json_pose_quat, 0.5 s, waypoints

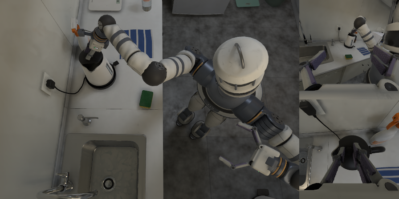R 360 -573 262, 43 -33 -84, -72 -69 -10, 23. L 253 119 402, 22 -96 -20, -93 -26 24, 120. Camera 498 -12 1104, -21 -22 -95, -72 70 -1
{"right": {"position": [0.360, -0.573, 0.262], "rotation": [0.065, 0.876, -0.391, 0.276], "gripper": 0.023}, "left": {"position": [0.253, 0.119, 0.402], "rotation": [0.455, 0.660, -0.402, 0.442], "gripper": 0.120}}

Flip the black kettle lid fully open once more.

{"right": {"position": [0.344, -0.594, 0.288], "rotation": [-0.096, 0.834, -0.409, 0.357], "gripper": 0.015}, "left": {"rotation": [0.454, 0.661, -0.402, 0.442]}}
